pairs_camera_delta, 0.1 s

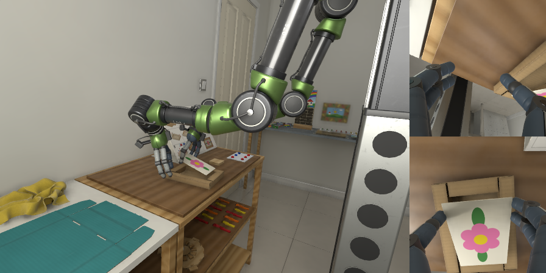R -76 92 1036, -31 90 32, 43 -17 89, 92, tips 0 -55 145, 12 54 146, -12 55 147. L -130 116 833, 25 95 20, 4 -22 98, 66, tips 0 42 146, 12 -41 147, -12 -41 147. Base. Camera 1195, 6 -97 -22

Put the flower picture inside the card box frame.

R: position x=-6 y=+22 z=-1 rotation rx=-0.2 ry=-0.7 rz=+0.1 grip=-15 thumb thumb_x=+0 thumb_y=+5 thumb_z=+1 index index_x=+0 index_y=-6 index_z=+0 middle middle_x=+0 middle_y=-3 middle_z=+0 | L: position x=+0 y=+0 z=+0 grip=+1 thumb thumb_x=+0 thumb_y=+0 thumb_z=+0 index index_x=+0 index_y=-1 index_z=+0 middle middle_x=+0 middle_y=+0 middle_z=+0 | base forward=+0 left=+0 turn_left=+0.0
